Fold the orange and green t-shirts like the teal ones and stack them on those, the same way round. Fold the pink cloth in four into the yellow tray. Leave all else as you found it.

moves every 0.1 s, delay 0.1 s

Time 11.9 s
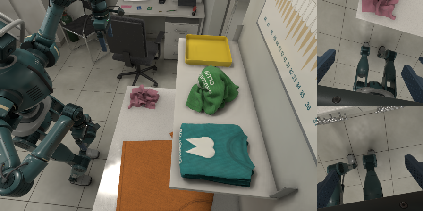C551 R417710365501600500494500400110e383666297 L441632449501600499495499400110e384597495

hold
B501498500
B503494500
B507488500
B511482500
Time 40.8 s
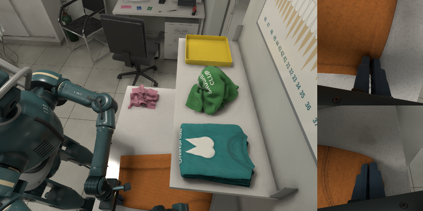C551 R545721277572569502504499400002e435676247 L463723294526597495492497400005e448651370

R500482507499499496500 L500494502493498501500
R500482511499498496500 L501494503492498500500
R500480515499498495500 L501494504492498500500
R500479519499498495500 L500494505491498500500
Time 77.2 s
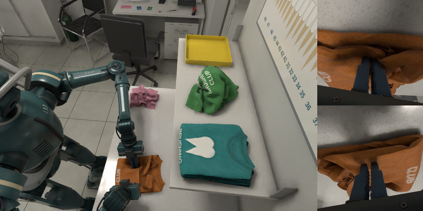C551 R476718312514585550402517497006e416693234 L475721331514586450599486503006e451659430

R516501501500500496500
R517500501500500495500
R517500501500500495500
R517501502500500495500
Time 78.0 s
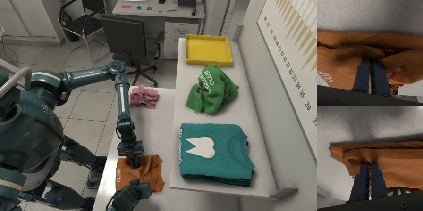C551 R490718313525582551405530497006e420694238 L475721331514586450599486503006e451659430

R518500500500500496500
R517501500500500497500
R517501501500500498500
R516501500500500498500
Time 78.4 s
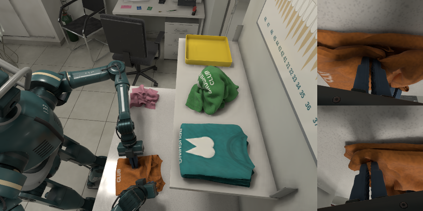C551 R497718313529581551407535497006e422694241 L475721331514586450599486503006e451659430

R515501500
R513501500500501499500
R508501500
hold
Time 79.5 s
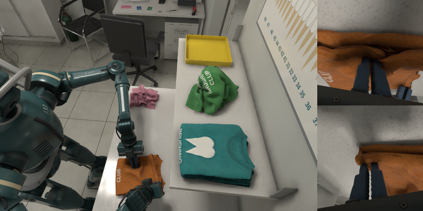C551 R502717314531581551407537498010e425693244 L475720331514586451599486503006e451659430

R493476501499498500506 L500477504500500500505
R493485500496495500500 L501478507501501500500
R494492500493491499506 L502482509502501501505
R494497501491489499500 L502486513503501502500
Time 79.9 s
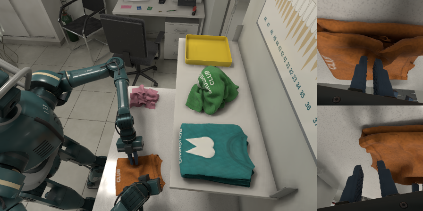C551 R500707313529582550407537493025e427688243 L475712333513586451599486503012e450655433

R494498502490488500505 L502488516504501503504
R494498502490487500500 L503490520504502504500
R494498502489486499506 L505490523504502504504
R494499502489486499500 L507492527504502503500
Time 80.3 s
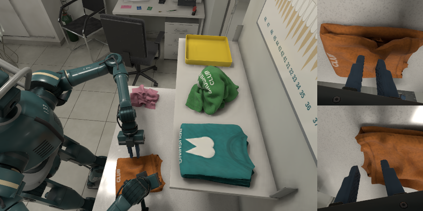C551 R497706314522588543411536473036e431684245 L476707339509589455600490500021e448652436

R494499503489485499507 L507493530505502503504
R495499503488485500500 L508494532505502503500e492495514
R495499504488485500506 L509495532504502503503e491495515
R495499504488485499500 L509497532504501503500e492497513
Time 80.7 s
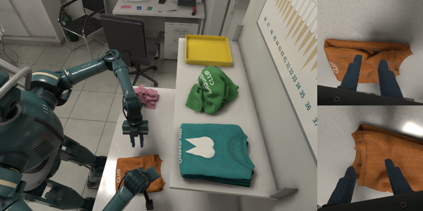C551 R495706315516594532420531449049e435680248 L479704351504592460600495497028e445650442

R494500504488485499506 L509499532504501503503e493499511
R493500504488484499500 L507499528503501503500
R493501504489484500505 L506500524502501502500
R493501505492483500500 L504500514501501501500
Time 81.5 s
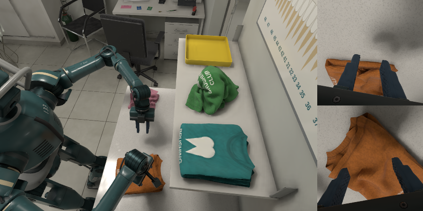C551 R489706319507599511455513412071e441674255 L484703368498594466600500494034e441650448

R491503506497483501505
R490503506497484501500
R490503506497484501503e503495504
R491503506497485501500e503492503
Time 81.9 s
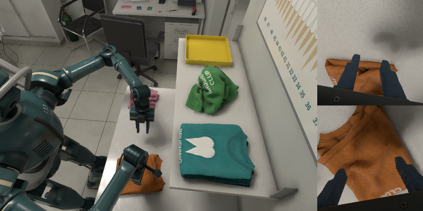C551 R485707321504600507478507403081e442672257 L484703368498594466600500494034e441650448

R492503506497486501504
R492503505497487501500e503493504
R492504505497488501500e503489503
R493503504498490501500
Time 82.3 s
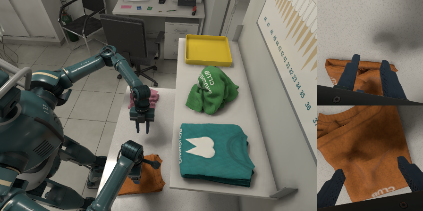C551 R481708324501600502498502400088e443669258 L484703368498594466600500494034e441650448

R494502504498491501500
hold
R499501501500498500503
hold
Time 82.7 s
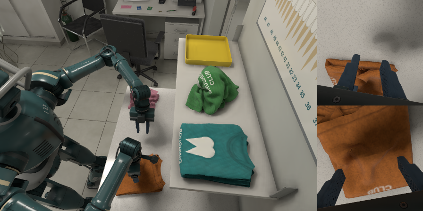C551 R479709325500600500511500401088e444667259 L484703368498594466600500494034e441650448

hold
hold
hold
R500504500
R500510500
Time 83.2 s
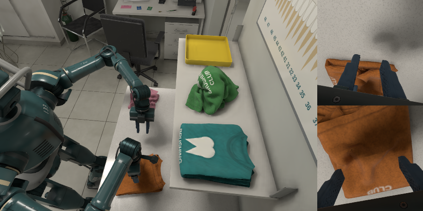C551 R479709325500600500511500401091e444667259 L484703368498594466600500494034e441650448

R500516500
R500520500
R500522500
R500521500
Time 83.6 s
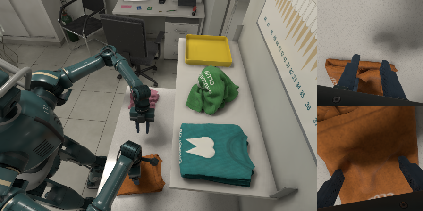C551 R479716325500600500511500401091e443670259 L484703368498594466600500494034e441650448

R500517500
R500513500500500500497
R500508500500500500496
hold
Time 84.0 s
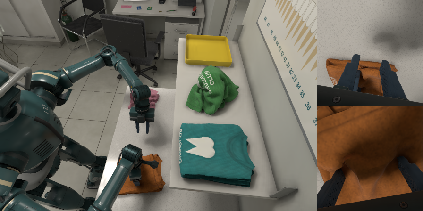C551 R479722325500600500511500401087e443673259 L483703368498594466600500494034e441650448

R500503499499500500503
hold
hold
hold
R500503499500506501500
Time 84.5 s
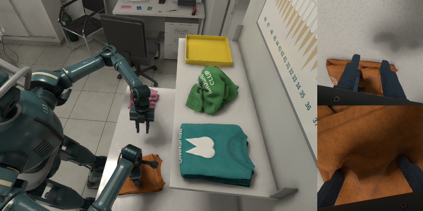C551 R479722325501600500511500401090e443673259 L483703368498594466600500494034e441650448

R499503499500511501500
R499503499499515500500
R499503499499516500500
R499503498499517500500
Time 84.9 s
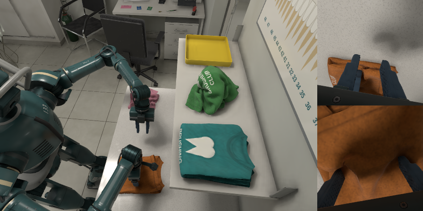C551 R479722325500600500498500400090e442673258 L483703368498594466600500494034e441650448

R499503498499517501500
R499503498499518501500
R499503498499519500500
R499503498499520500500
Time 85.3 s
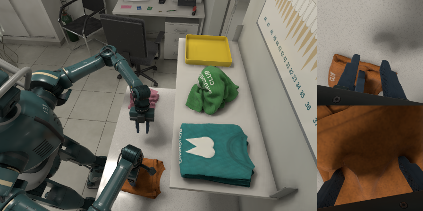C551 R478722325500600500475500403090e442674258 L483703368498594466600500494034e441650448

R499503498500520500500
R499504498500520501500
R499503498499520501500
R499503498499521501500
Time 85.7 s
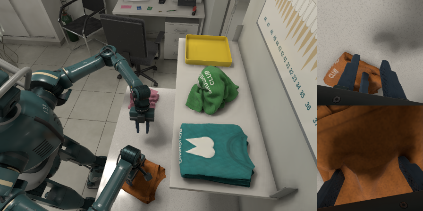C551 R478722324501600501450501414090e442675258 L483703368498594466600500494034e441650448

R498503498499521500500
R498503498499521500500
R498503498499521501500
R499503498499521501500
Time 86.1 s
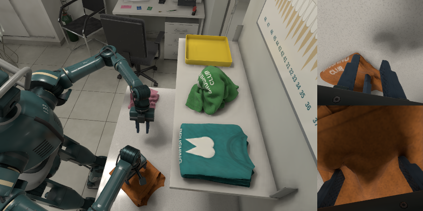C551 R478722324501600500427501432090e441676257 L483703368498594466600500494034e441650448

R499503498499520501500
R499503498500520500500
R499504498500520500500
R499504498499519501500
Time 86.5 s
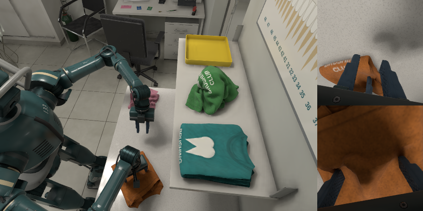C551 R477722324501600500411501455090e441676257 L483703368498594466600500494034e441650448

R498503498499518501500
R498503498500517501500
R498503498500516501500
R499503498499515501500
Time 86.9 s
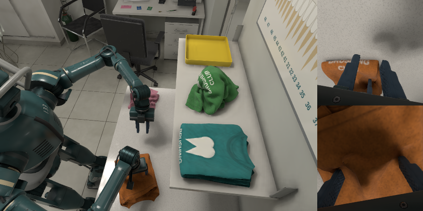C551 R477722323501600500402501479090e441677257 L483703368498594466600500494034e441650448

R499503499499514501500
R499503499500509501500
hold
hold
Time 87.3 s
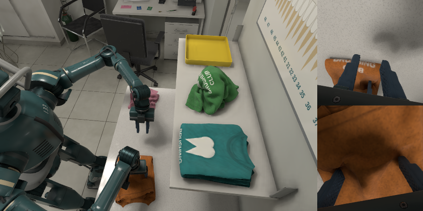C551 R477722323501600500400501496090e440678257 L483703368498594466600500494034e441650448

hold
R499503499499506501500
R499503499499511501500
R499503499500514501500
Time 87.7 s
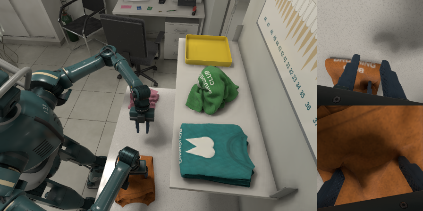C551 R477722323501600500400501499090e440678257 L483703368498594466600500494034e441650448

R499503499500515501500
R498504498500516501500
R498504498500516501500e498507500
R498503498500517501500e498507500
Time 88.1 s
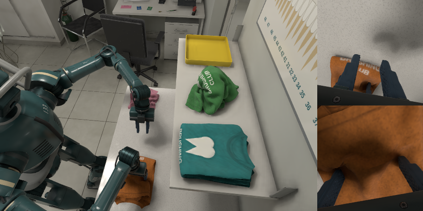C551 R476722323500600500402500519090e440679257 L483703368498594466600500494034e441650448

R498503499499518501500
R498503499499518501500
R498503499500518501500
R498503498500519501500e499499498
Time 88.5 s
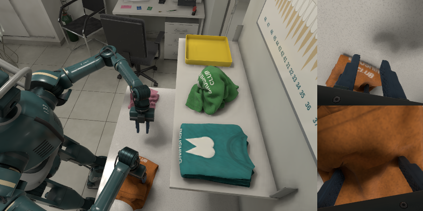C551 R476722322500600500409500542090e440680257 L483703368498594466600500494034e441650448

R499503498500520501500e500494496
R499503499500520500500
R498503499500520500500
R498503499500520501500 L500500500
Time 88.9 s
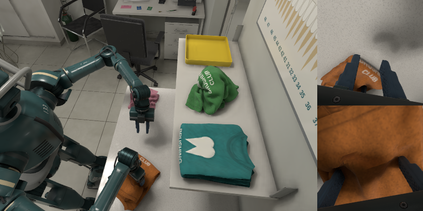C551 R476722322501600500424500565090e440679256 L483703368498594466600500494034e441650448

R498503498500520501500
R498503498500519501500
R498503498500519501500
R499503499500519501500
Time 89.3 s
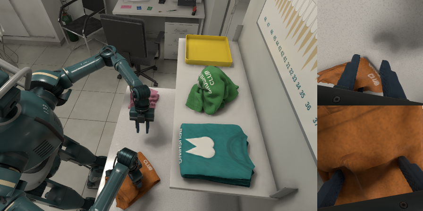C551 R475722321500600500444500583090e439680256 L483703368498594466600500494034e441650448

R499503499500519501500
R498503499500519500500
R498503498500518500500e499498497
R499503498500518501500e500493496
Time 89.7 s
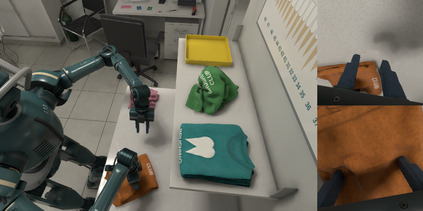C551 R475722321500600500468500595090e439681256 L483703368498594466600500494034e441650448

R499503499500517501500
R499503499500516500500
R498503499500515500500
R499503499500515500500
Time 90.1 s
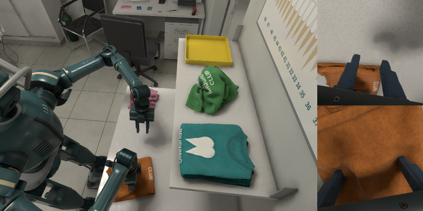C551 R474722321500600500488500599090e439679255 L483703368498594466600500494034e441650448

R499503499500513501500
R499503499500508501500
hold
hold
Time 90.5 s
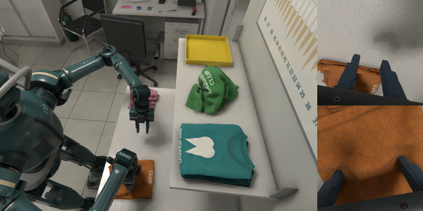C551 R474722321500600500507500600090e439680255 L483703368498594466600500494034e441650448

hold
R499490500500499500500e502490497 L502501497
R499477500500498500500e505477496 L503501495
R500470500501497500500e505473496 L503501492
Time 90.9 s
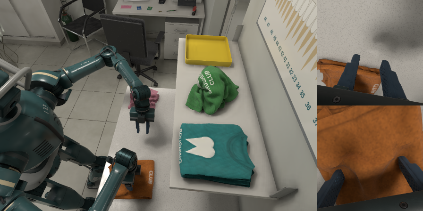C551 R474720320500600500507500600090e439679254 L484703367498594466600500494034e441650448

R500472500501495500496e504477498 L502501492
R501481499500491499500e502485498 L503502491
R502490498500488498492 L504503490500500500503
R504495495501485498500 L504502489
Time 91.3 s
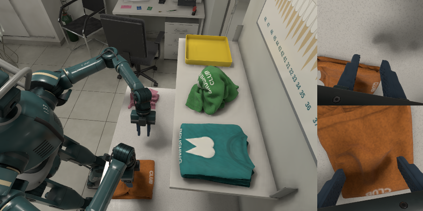C551 R474710320501600500499500600086e441669253 L485703364498594466600500494034e443650445

R507495493502484498495 L504502489
R509495491502483497500 L504502488
R510496489501483497495 L504502488
R512497487501482497500 L504502487
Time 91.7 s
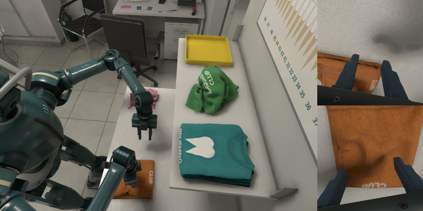C551 R477708318504600503477498597076e439668251 L487704360498594466600500494037e445651441

R513498486501482496494 L504502487
R513498486501482496500 L505503487
R513498487502481497495 L505503487500500500503
R512499488502481497500 L505503486
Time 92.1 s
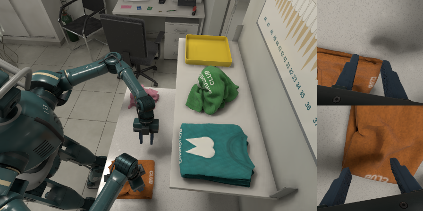C551 R482707312508600505452499588065e437667247 L488705354498594466600500494037e448651436

R511500490502481496497 L505502486
R510500492503481496500 L505502486
R509500494504481497500 L504503487
R508501495504481498500 L504503487
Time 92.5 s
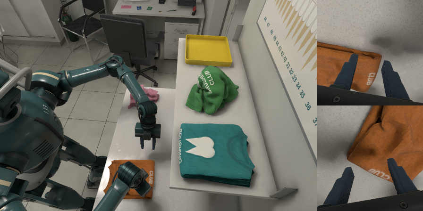C551 R487707308511599512427499569057e435667243 L491706348498594466600500494040e451652430

R507501495505481498495 L505502487
R507501495505482498500 L505502487
R507502496505483498500 L505502487
R506502497504483498500 L504502488500500500503
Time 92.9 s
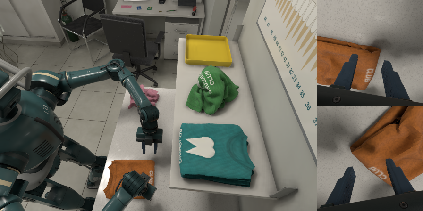C551 R490707306509597522412498547052e433669241 L493707342498594466600500494040e452653425

R505502497504484498495 L504502489
R505502497504485498500 L503502489
R505503498504486498500 L503502490
R504503498503487498500 L504502491
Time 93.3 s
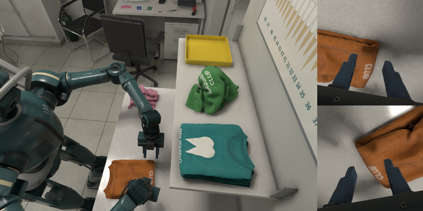C551 R492708304506596529403498525047e432670241 L494708338497594466600501494043e454653420

R503502499503488498497 L504502491
R503502499503489499500 L503502492
R503502499502491499500 L502501494
R502502499501495499500 L501500496
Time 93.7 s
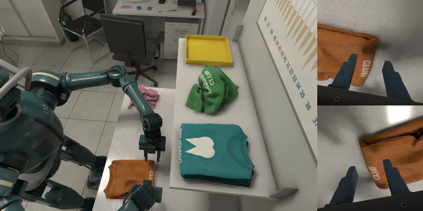C551 R494709304502594534400499509044e433671241 L496709334497594466600501494043e455654416

hold
R500500500 L500500500
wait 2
R501503501500500502500 L500503500500500501500
R502507502500500503500 L500507499501500503500
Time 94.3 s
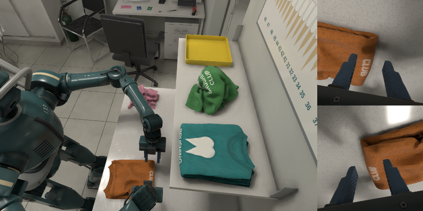C551 R494709304502594534400500506044e433671241 L496709333498594466600500494043e455654415

R503512503500500505500 L501512498501500505500
R503515503501500506500 L500514498500500506500
R502517503501500507500 L499517498500500506500
R501517502500500506500 L499517499500500506500
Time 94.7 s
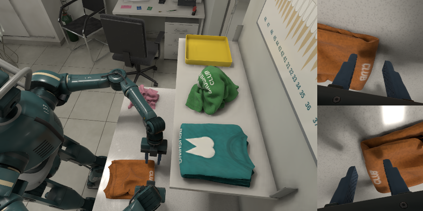C551 R495713305497594534400495506044e435673245 L496712333493594467600506494043e455657412

R500517501500500504500 L499518499
R500517500 L500517500e500506497
R500515500 L500515500
R500512500 L500511500
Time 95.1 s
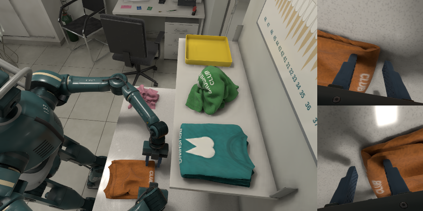C551 R495720305490593535401487506044e436675248 L496720332487593466599512494043e456661409

R500507500 L500507500
L500504500501500500500
R500503500
hold
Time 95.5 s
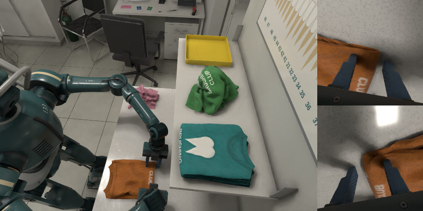C551 R495723305490593535401487506044e436676248 L496723332487593466599512494044e456662409

R500503500500500500492 L500504500500500500492
R499502500
R498502500500500500487 L499504501500500500492
R499503500 L499504501
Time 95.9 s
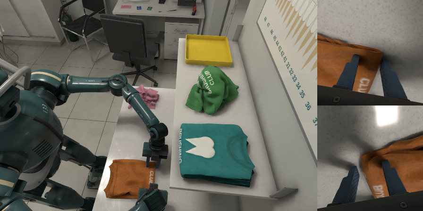C551 R495723305490593535401487506036e436676248 L495722332486593466599513494036e456662408

R499503500500500500494 L498504501500500499494
R498503500
R498503500499500500493 L498505501501500500493
R497503500 L497505501
